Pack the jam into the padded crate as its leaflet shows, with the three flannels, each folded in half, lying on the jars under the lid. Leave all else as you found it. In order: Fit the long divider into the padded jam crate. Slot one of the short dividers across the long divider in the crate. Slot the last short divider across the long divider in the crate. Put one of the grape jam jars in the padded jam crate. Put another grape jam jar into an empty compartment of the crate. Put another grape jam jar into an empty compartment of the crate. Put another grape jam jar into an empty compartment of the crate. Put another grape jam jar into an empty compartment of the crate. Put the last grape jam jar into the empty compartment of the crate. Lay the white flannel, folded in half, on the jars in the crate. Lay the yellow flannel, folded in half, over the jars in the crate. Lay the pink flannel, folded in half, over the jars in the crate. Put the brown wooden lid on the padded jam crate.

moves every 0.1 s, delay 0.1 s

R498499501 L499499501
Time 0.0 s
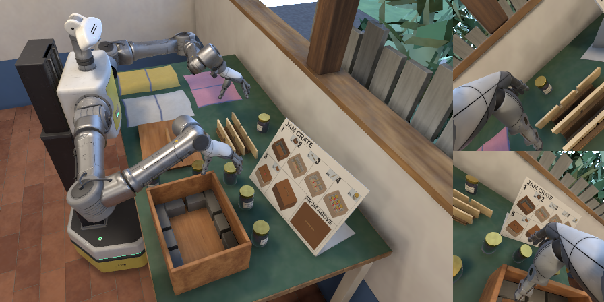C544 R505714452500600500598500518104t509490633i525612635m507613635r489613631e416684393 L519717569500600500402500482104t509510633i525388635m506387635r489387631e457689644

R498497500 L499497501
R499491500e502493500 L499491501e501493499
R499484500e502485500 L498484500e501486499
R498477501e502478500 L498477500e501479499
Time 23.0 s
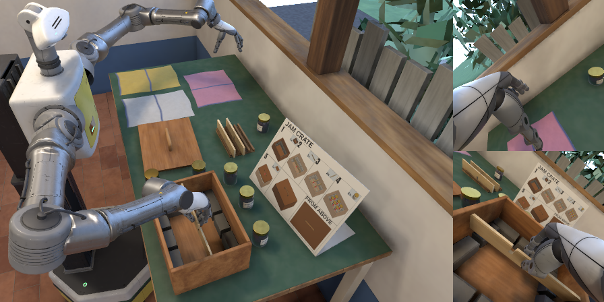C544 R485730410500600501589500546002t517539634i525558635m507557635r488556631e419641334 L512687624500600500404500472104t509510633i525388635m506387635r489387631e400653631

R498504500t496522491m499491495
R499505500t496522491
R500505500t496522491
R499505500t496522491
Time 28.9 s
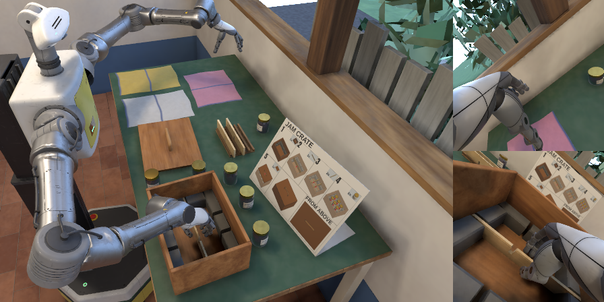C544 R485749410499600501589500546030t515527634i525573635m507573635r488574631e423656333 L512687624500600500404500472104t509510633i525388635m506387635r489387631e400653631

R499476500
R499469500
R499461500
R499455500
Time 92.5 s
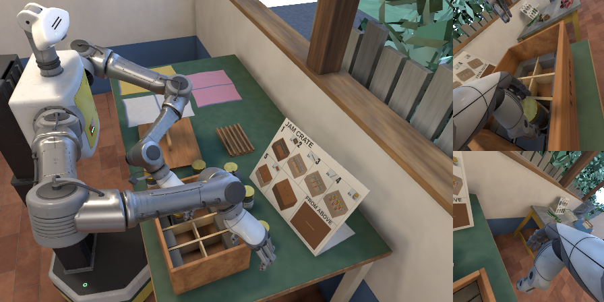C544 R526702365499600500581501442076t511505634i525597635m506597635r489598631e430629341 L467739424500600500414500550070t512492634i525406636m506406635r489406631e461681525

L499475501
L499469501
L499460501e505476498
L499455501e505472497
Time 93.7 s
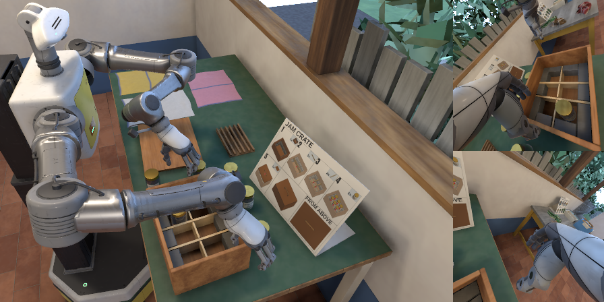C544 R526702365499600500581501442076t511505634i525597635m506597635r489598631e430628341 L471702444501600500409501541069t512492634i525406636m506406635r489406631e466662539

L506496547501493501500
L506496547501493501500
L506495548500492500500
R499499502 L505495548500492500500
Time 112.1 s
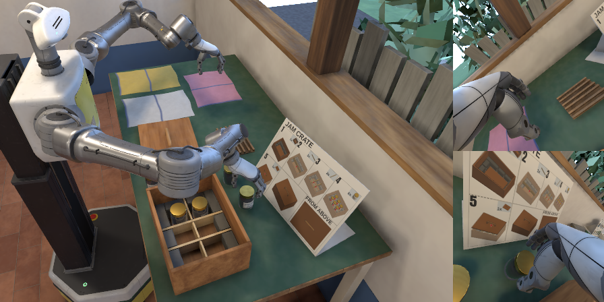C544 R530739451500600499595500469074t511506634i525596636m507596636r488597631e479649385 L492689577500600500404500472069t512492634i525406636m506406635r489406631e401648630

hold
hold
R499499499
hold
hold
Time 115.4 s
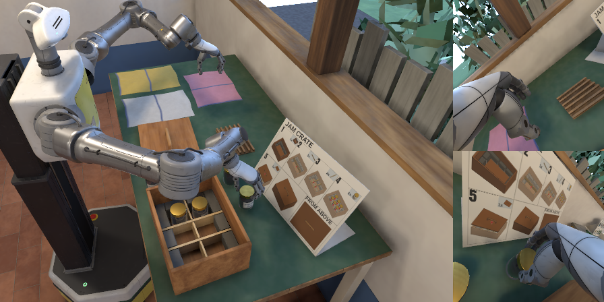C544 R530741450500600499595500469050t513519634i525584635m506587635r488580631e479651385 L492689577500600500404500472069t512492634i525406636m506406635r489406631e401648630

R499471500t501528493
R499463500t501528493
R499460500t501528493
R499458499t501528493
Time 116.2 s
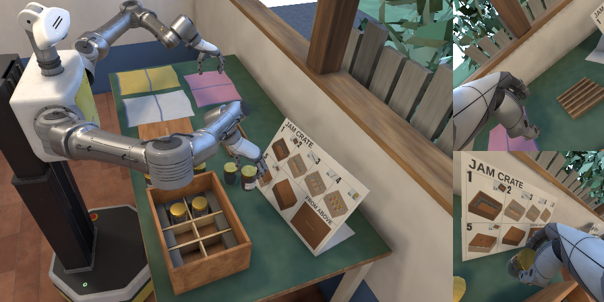C544 R530712450500600499595500469050t513519634i525584635m506587635r488580631e475636381 L492689577500600500404500472069t512492634i525406636m506406635r489406631e401648630

R493460495t501528493
R486467489t501528493
R478477482t501528493
R472487477t501528493e481490475
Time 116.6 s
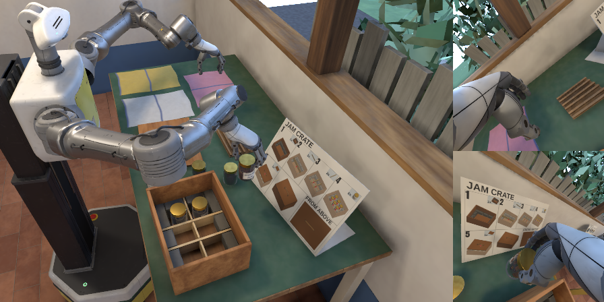C544 R526697447500600499595500469050t513519634i525584635m506587635r488580631e470628377 L492689577500600500404500472069t512492634i525406636m506406635r489406631e401648630

R469494475500499500500t501528493m501489498e479492474
R468498474t500528493e479496475
R468499474500499501500t500528493e477498473
R468499474t500528493e476498475
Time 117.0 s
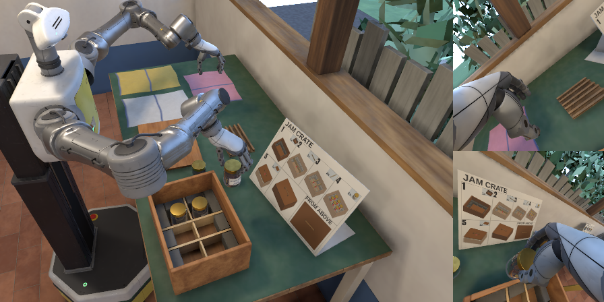C544 R513695437501600500595499470050t513519634i525584635m507587635r488580631e461625366 L492689577500600500404500472069t512492634i525406636m506406635r489406631e401648630

R468500475500499500500t500528493e474498474
R468500475500499500500t500528493e473499476
R468499474t500528493e471499476
R468499474500499501500t500528493e468499477
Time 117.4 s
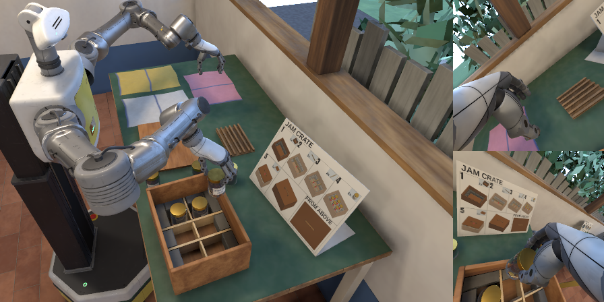C544 R500696427501600500596499472050t513519634i525584635m507587635r488579631e449624354 L492689577500600500404500472069t512492634i525406636m506406635r489406631e401649630

R468499475t500528493
R468499475t500528493
R468499475500499501500t500528493
R470504476t500528493
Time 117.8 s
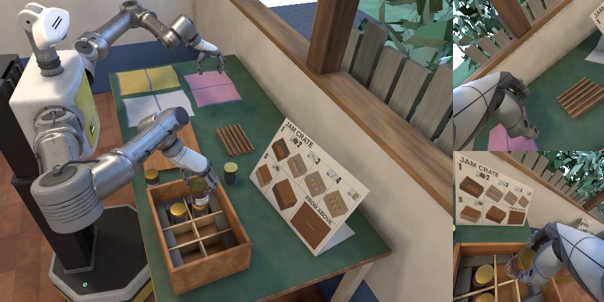C544 R486696416501600501596499473050t513519634i525584635m507587635r488579631e434624344 L492689577500600500404500472069t512492634i525406636m506406635r489406631e401649630

R472512478t500528493
R479521483t500528493
R488529491t500528493
R495532497t500528493
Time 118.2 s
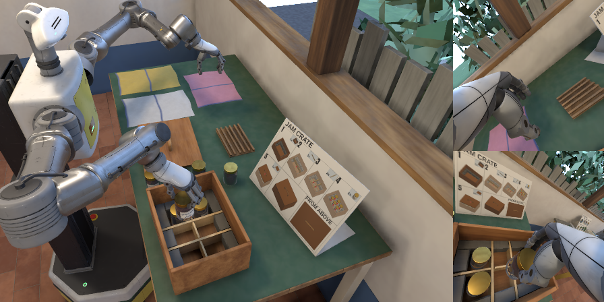C544 R476703408500600501596500473050t513519634i525584635m507587635r488579631e419625338 L492689577500600500404500472069t512492634i525406636m506406635r489406631e402649630

R498530499t500528493
R499526500t500528493
R498523500t500528493r501497500e518504506
R498520500t500528493e517502507
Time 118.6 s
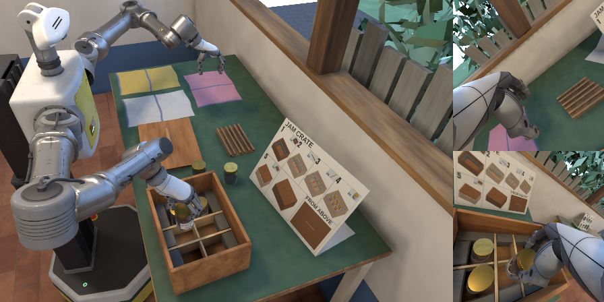C544 R476716408500600501596500473050t513519634i525584635m507587635r488579631e424629338 L492689577500600500404500472069t512492634i525406636m506406635r489406631e402649630

R499515501t500528493e515502506
R499511501t500528493
R499507500t500528493
R498504500t500528493
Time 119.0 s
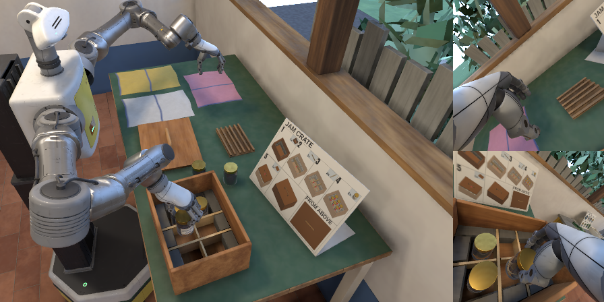C544 R476723408500600501596500473050t513519634i525583635m507587636r489579632e430630340 L492689577500600500404500472069t512492634i525406636m506406635r489406631e402648630

Rt500528493
Rt500528493
R499498500t500528493
Rt500528493
R499502500499499500500t500528493
R499508499t500528493
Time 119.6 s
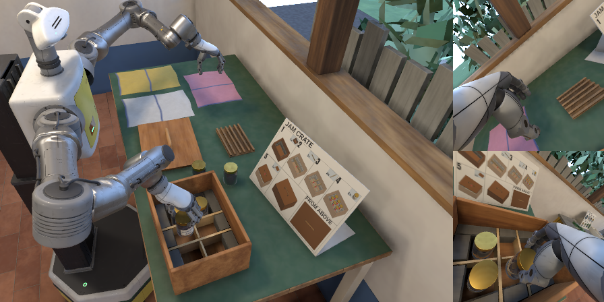C544 R476724408500600501596500473050t513519634i525583635m507587636r489579632e431630341 L492689577500600500404500472069t512492634i525406636m506406635r489406631e402649630

R499513499t500528493
R499515500t500528493
R499515500t500528493
R499514500t500528493
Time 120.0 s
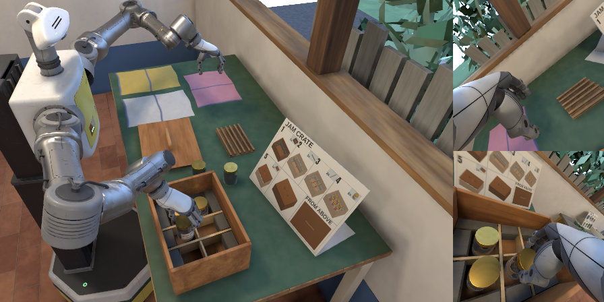C544 R476730407500600500597500474050t513519634i525583635m507587636r489579632e434633342 L492689577500600500404500472069t512492634i525406636m506406635r489406631e402649630

R499511500t500528493
R499507500t500528493
R499504500t500528493
Rt500528493
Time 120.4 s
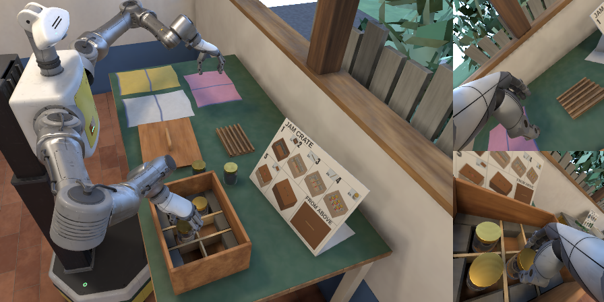C544 R476735407500600500597500474050t513519634i525583635m507587636r489579632e437635343 L492689577500600500404500472069t512492634i525406636m506406635r489406631e402649630

Rt500528493
Rt500528493
Rt500528493
Rt500528493
Rt500528493
R499500500t500528493
R499503500t500528493r500497499
R499504500t500528493
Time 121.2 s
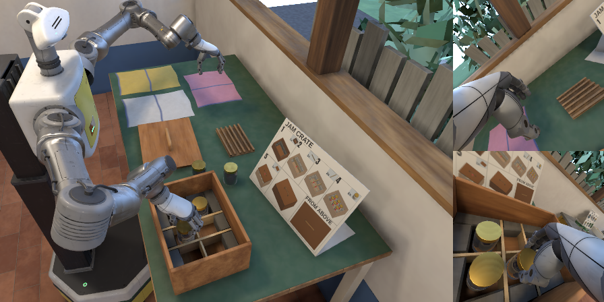C544 R476735407500600500597500474050t513519634i525583635m507587636r489579632e438636343 L492689577500600500404500472069t512492634i525406636m506406635r489406631e402649630

R499504500t500528493
R499504500t500528493
R498504500t500528493
R499504501t500528493
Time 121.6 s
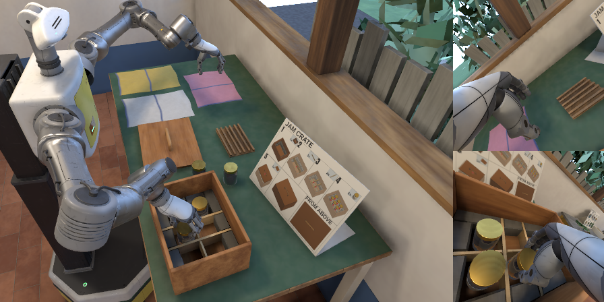C544 R476738407500600500597500474050t513519634i525583635m507587636r489579631e439637343 L492689577500600500404500472069t512492634i525406636m506406635r489406631e402649630

R499504501t500528493
R499498500t500528493
Rt500528493
Rt500528493
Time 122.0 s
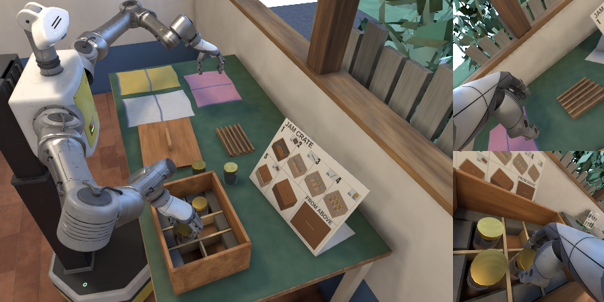C544 R476739407500600500597500474050t513519634i525583635m507587635r489579631e440638343 L492689577500600500404500472069t512492634i525406636m506406635r489406631e402649630

R499499500t500528493
Rt500529493
Rt500529493
Rt500527494m500490498
R499500500t499513498i499493499m500495499r500499500
Rt500499500i500501500m500500501r500501500
Rm500501500
Rr500501500
Rt500500499i500501500m500501500r500501500
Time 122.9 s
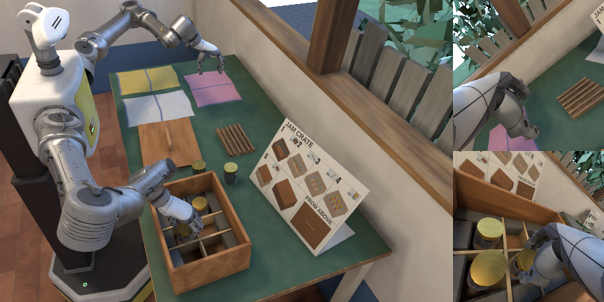C544 R476739407500600500597500474054t513517634i526585635m507588636r489581631e440638343 L492689577500600500404500472069t512492634i525406636m506406635r489406631e402649630

Rt500499500i500501500m500501500r500502500
Rt499495500i500505500m500505500r500506500
Rt498490500i499510500m500508499r500512500
Rt499492500i499508500m500506499
Rt499496500i499503500m499502500r500507500
Ri500499500m499499500
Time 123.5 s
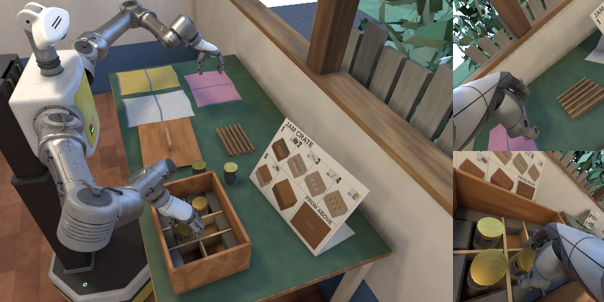C544 R476739407500600500597500474070t512509634i525594635m507596635r489591631e440638343 L492689577500600500404500472069t512492634i525406636m506406635r489406631e402649630

Rt500501500m500498500
Rm500498500
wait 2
R499492500t500498500i500502500m500502500r500502500
R499484500t500497500i500503500m500503500r500503500
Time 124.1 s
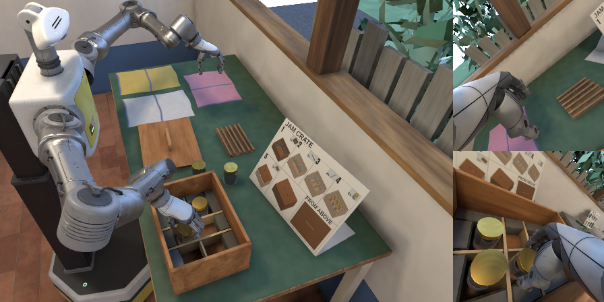C544 R476739407500600500597500474069t512508634i525593635m506593635r489594631e440638343 L492689577500600500404500472069t512492634i525406636m506406635r489406631e402649630

R499476500
R499469500i500501500
R499463500
R500460501e479481495
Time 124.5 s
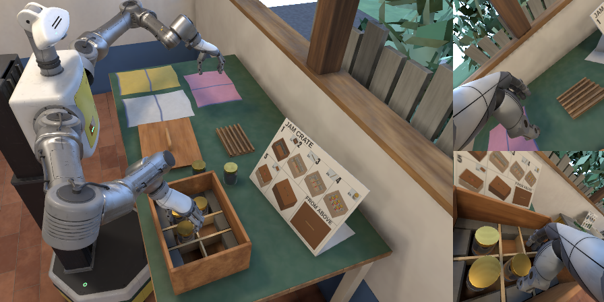C544 R476728407500600500597500474074t511506634i525596635m507596635r489596631e434633341 L492689577500600500404500472069t512492634i525406636m506406635r489406631e402649630

R501460506e487483499
R505463513e499487503
R511475523
R516488533
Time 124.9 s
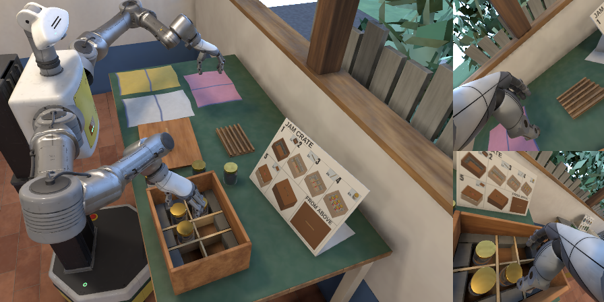C544 R477712411500600500597500474074t511506634i525596635m506596635r489597631e428627341 L492689577500600500404500472069t512492634i525406636m506406635r489406631e402649630

R519497538
R519499538
R518499538
R517499538
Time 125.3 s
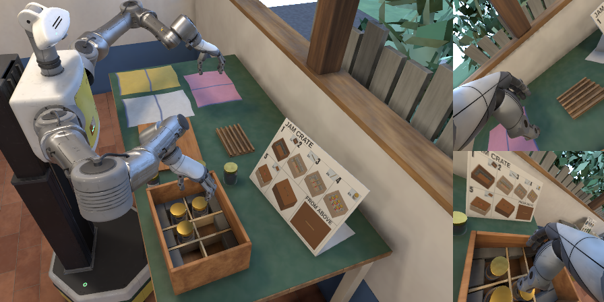C544 R486710426500600500597500474074t511506634i525596635m506596635r489597631e447626352 L492689577500600500404500472069t512492634i525406636m506406635r489406631e402649630

R517499537500499499500e536500536
R518499537e533500538
R518499538
R518500538
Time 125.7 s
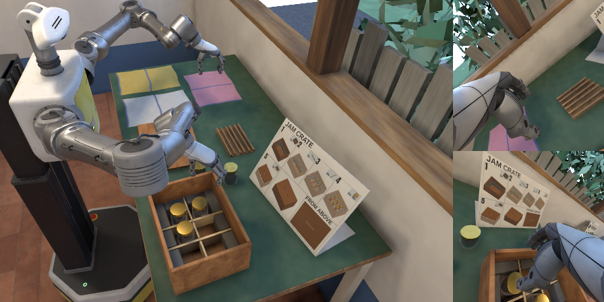C544 R494710442500600499597500475074t511506634i525596635m506596635r489597631e463626367 L492689577500600500404500472069t512492634i525406636m506406635r489406631e402648630

R518500537
R518499537
R517499537
R517499537
